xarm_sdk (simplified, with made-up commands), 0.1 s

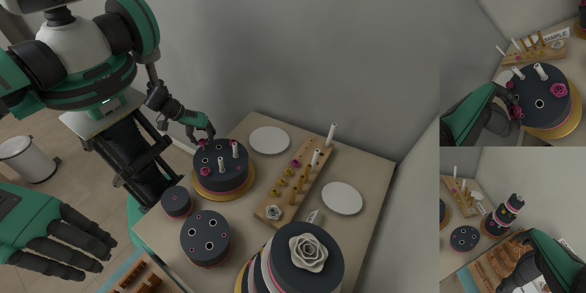R 519 -294 375, 1 0 -100, 91 42 1, 96, tips 15 -12 123, 21 106 124, 4 106 125, -13 107 122, -28 104 102. L 354 123 140, -1 2 -100, -71 -70 -1, 25, tips 15 -26 124, 24 -65 125, 6 -66 125, -10 -43 56, -22 -42 51. Base. Camera 796 -237 678, -49 50 -71, 78 62 -11
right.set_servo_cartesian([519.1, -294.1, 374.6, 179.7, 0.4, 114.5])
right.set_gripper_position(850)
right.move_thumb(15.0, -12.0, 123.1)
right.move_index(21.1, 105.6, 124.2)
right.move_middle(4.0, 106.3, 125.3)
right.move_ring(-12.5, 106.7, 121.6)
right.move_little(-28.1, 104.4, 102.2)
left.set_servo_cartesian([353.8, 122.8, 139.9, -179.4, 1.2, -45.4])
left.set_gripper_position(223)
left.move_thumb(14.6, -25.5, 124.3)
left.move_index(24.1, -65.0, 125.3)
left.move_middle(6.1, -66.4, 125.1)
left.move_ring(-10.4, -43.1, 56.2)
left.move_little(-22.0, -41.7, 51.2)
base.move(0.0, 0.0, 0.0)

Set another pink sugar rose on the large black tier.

right.set_servo_cartesian([519.1, -294.1, 374.7, 179.7, 0.4, 114.5])
right.move_thumb(14.9, -12.0, 123.1)
left.set_servo_cartesian([352.8, 123.4, 127.2, -179.3, 1.2, -45.4])
left.set_gripper_position(90)
left.move_thumb(16.2, -40.9, 120.7)
left.move_index(22.6, -56.6, 123.3)
left.move_middle(6.0, -59.9, 123.0)
left.move_ring(-10.7, -42.7, 55.6)
left.move_little(-21.6, -41.7, 51.3)
base.move(0.1, -0.1, 0.0)
